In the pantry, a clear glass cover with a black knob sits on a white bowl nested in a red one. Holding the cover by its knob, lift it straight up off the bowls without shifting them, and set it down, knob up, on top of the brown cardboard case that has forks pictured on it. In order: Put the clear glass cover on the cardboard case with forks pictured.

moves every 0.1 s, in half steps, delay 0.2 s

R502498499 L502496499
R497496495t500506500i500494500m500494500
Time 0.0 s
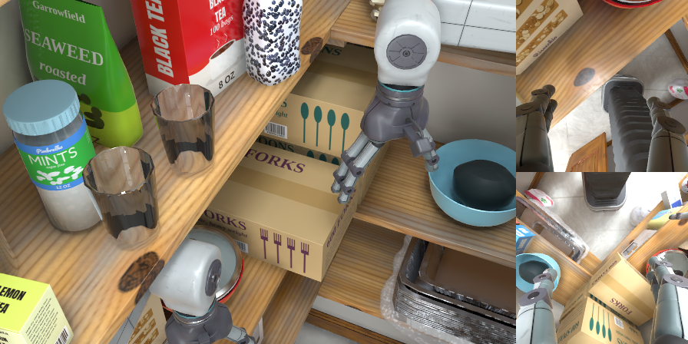C544 R542656405500600500405500468126t500425646i512574647m488574647e635605393 L472709361500600500595500532126t500575645i512426647m488426647e433659276

R490496491t500512500i500489500m500489500 L502498499
R479496485i500489500m500489500
R468494482t500510499i500490499m500490499
R459494477501498502500t500507500i500489500m500489500
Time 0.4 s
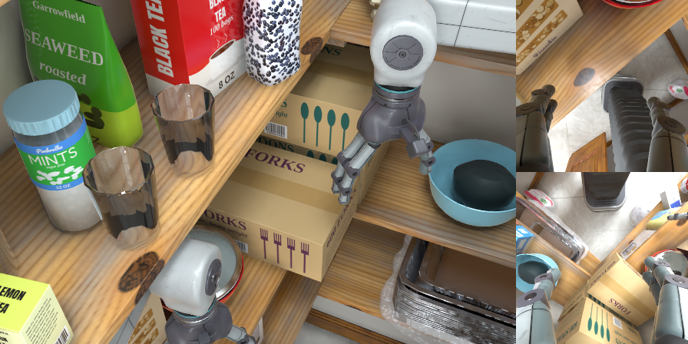C544 R540656404500600500405500468115t500433646i512566647m488566647e633605393 L472709361500600500595500532126t500575645i512426647m488426647e433659276

R451496475503498503500t500506500i500489500m500489500
R447498475505498504500t500505500i500488500m500488500
R449500476505496506500t500506500i500489500m500489500
R448504478504494507500t500507500i500489500m500489500
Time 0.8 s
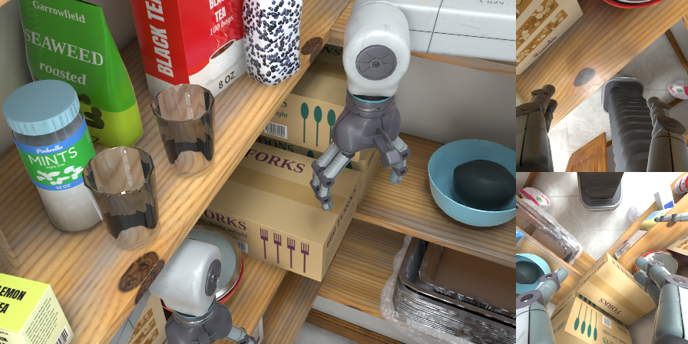C544 R529656400499600501406499467094t500442646i512553647m488553647e625604393 L472709361500600500595500532126t500575645i512426647m488426647e433659276

R447506482506494508500t500508500i500489500m500489500
R446508484508492509500t500509500i500495500m500495500
R448512486510490509500t500509500i500495500m500495500
R449516489511488512500t500509500
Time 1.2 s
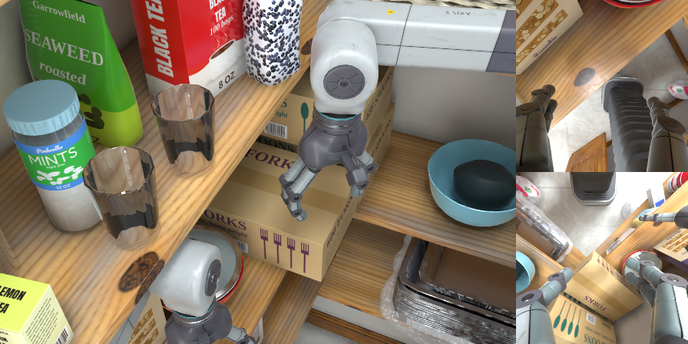C544 R517657396494600505407496463073t500450646i512540647m488540647e615604393 L472709361500600500595500532126t500575645i512426647m488426647e434659276

R450518493510488514500t500497500i500499500m500499500
R451522497512486514500t500505499i500493499m500493499
R454526500514482515500t500503500i500499500m500499500
R453530502514480517500
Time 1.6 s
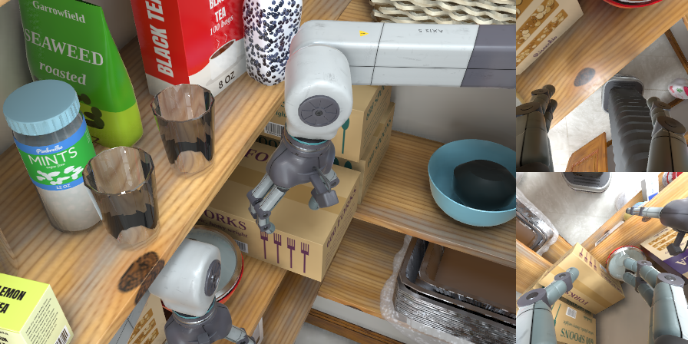C544 R504661394485598512411492454065t500456646i512538647m488538647e608606392 L472709361500600500595500532126t500575645i512426647m488426647e434659276

R458530508516480517500t500503500i500499500m500499500
R460534509516480517500i500501500m500501500
R463536512515478519500i500501500m500501500
R466536517517478520500
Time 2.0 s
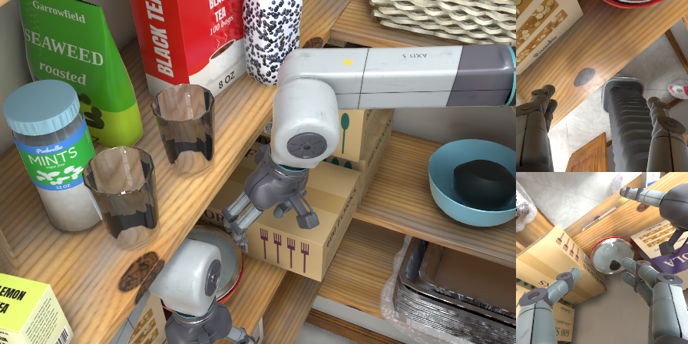C544 R493669396471594519421488440058t500461646i512535647m488535647e604610391 L472709361500600500595500532126t500575645i512426647m488426647e434659276

R467540519517476520500
R469540520516476522500
R472542523516476522500
R474542523516474522500
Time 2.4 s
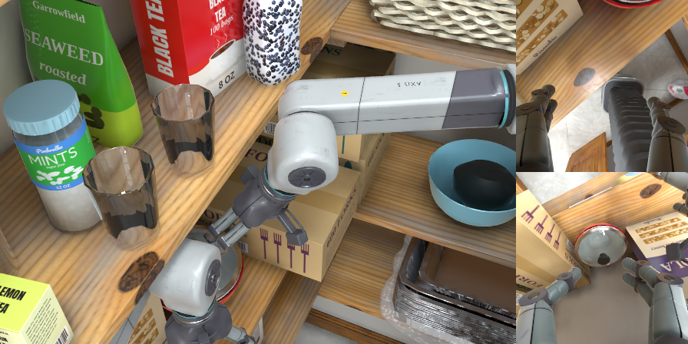C544 R484678400455586524435486426058t500462645i512536647m488536647e604616391 L472709361500600500595500532126t500575645i512426647m488426647e434659276

R476542524516476522500
R477542526516476522500
R480540525515478519500e504540493
R487534523512484514500
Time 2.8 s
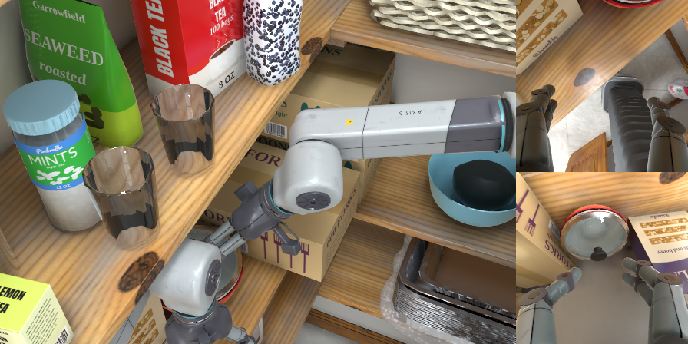C544 R477688405438575523452487413058t500462645i512537647m488537647e606625390 L472709361500600500595500532126t500575645i512426647m488426647e434659276

R490524518508490509500
R495518511503496505500
R496510505
R499504502
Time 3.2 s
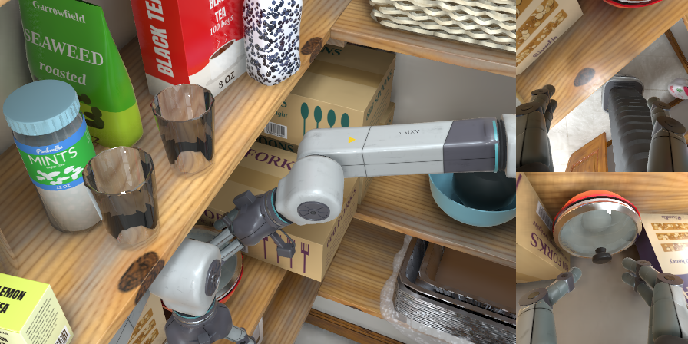C544 R473695411429567521463490408058t500462645i512537647m488537647e606633389 L472709361500600500595500532126t500575645i512426647m488426647e433659276

hold
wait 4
R506494495
R506492495
hold
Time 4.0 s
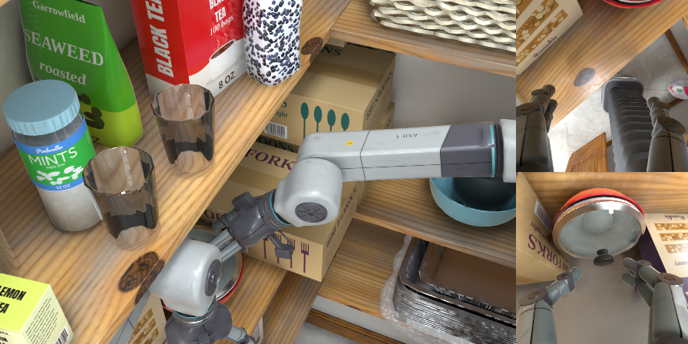C544 R472696411428567521463489408058t500462645i512537647m488537647e605635388 L472709361500600500595500532126t500575645i512426647m488426647e434659276

hold
hold
R493506502
R484514504t500505499i500496499m500496499
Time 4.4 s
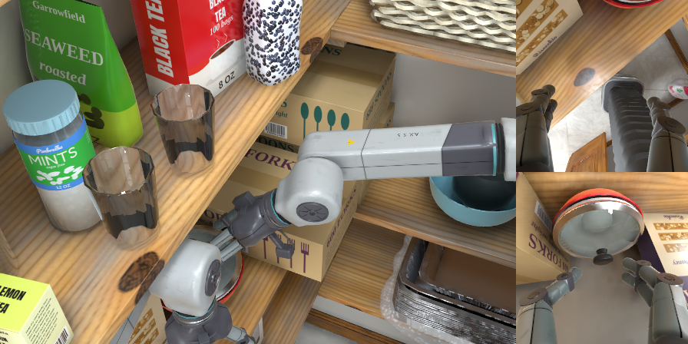C544 R473696411428567521463489408058t500462645i512537647m488537647e606634388 L472709361500600500595500532126t500575645i512426647m488426647e434659276

R475520505t500502500i500498500m500498500
R472522508t500505500i500496500m500496500
R475522505t500511498i500491499m500491499
R482516505t500503500i500498500m500498500
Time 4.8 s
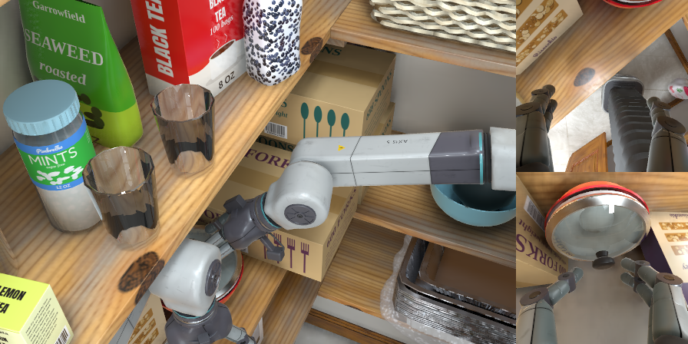C544 R468700412429567521463489408053t500464645i512534646m488534646e601637386 L472709361500600500595500532126t500575645i512426647m488426647e434659276

R489512503t500511498i500491499m500491499
R495506503t500501502i500498501m500498501
R498500499t500503501i500492501m500492501
Rt500502502i500500501m500496501
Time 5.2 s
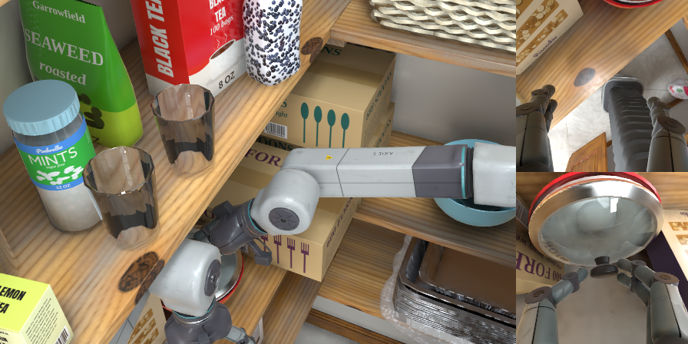C544 R464704414429567521463489408038t500473644i512528646m488528646e595640383 L472709361500600500595500532126t500575645i512426647m488426647e434659276

Rt500505500i500501500m500495500
Rt500505500m500499500
Rt500509497i500491498m500492498
Rt500516494i500484496m500485495
Rt500520491i500480494m500480493
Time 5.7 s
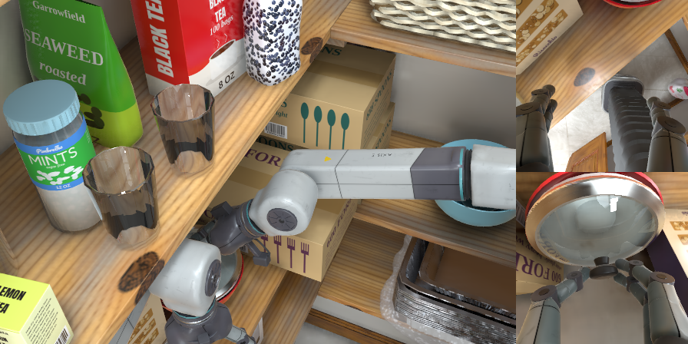C544 R463704414428567521463489408034t500475646i512527647m488525647e594641382 L472709361500600500595500532126t500575645i512426647m488426647e434659276

R503494497t500517494i500485496m500484495
R503490497t500514495i500489497m500487496
R503484497t500515494i500487496m500486495
R502474499t500514495i500489497m500487496
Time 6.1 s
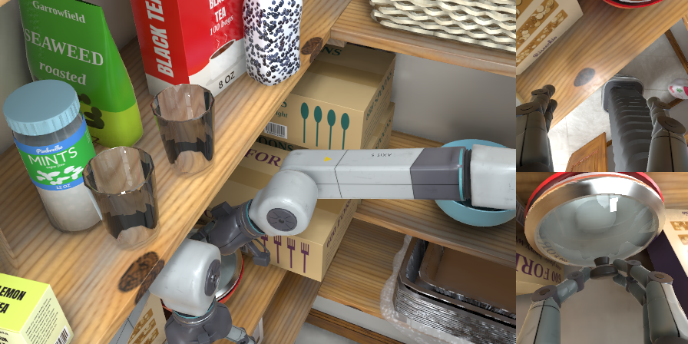C544 R463704414429567521463489408029t500477645i512524646m488523646e594641382 L472709361500600500595500532126t500575645i512426647m488426647e434659276

R504462499t500516494i500487496m500485495
R505452497t500519493i500485496m500483495
R505450497t500520492i500484495
R503454497t500521492i500483495
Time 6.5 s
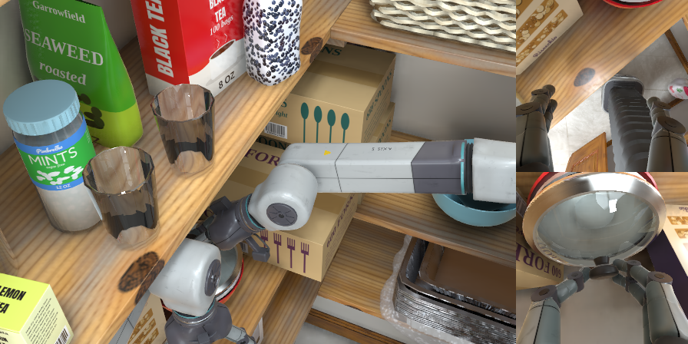C544 R463700414429567521463489408029t500477645i512523646m488522646e595638383 L472709361500600500595500532126t500575645i512426647m488426647e434659276

R503462497t500519493
R502472499t500516494i500484495m500491497
Rt500513495i500486496m500493498
R505492497t500511496i500487496m500494498
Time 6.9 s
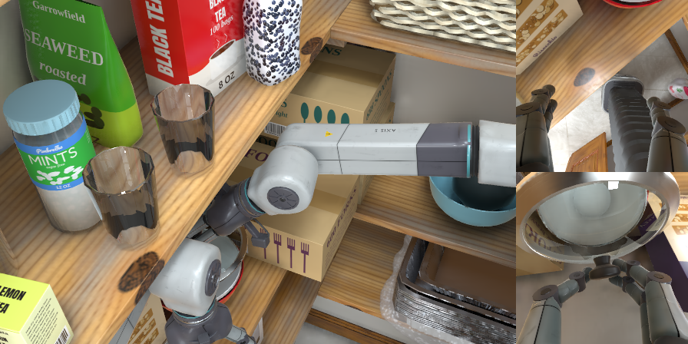C544 R463691414428567521463490408023t500480644i512523646m488517645e597634385 L472709361500600500595500532126t500575645i512426647m488426647e434659276

Rt500510497i500488497m500495499
hold
Rt500509497i500489497m500496499
R511488499t500509497i500490497m500497499
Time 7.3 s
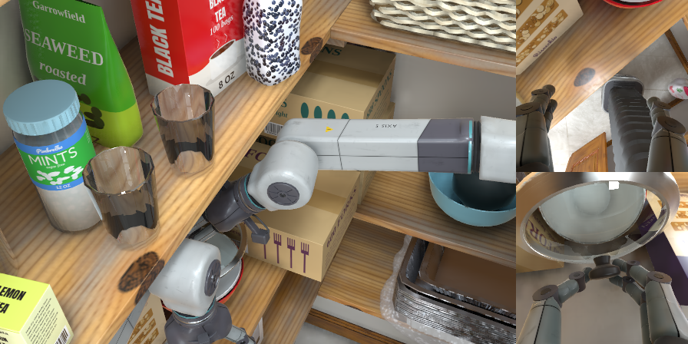C544 R463690414428567521463490408023t500480644i512523646m488517645e597633386 L472709361500600500595500532126t500575645i512426647m488426647e434659276

R520480502500502500500t500508497i500491497m500498499
R530476518500508500500t500507498
R537476536500512500500m500498500
R541478557500516500500e520480510
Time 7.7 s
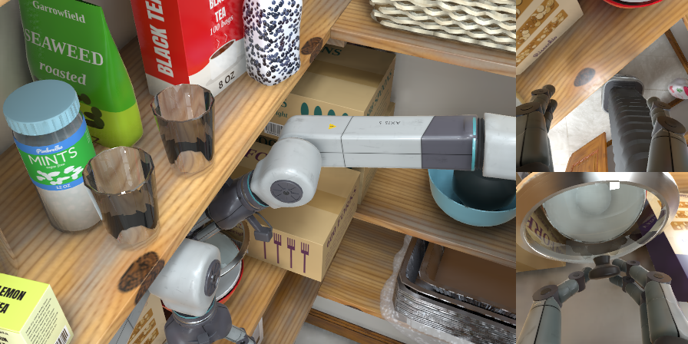C544 R465688414429567522462490408024t500479645i512523647m488517646e599632387 L472709361500600500595500532126t500575645i512426647m488426647e434659276

R541482571500518500500e512484508
R537488576500520500500e507490504
R536496580500522500500t500506498i500492498m500499500
R534498580500520500500
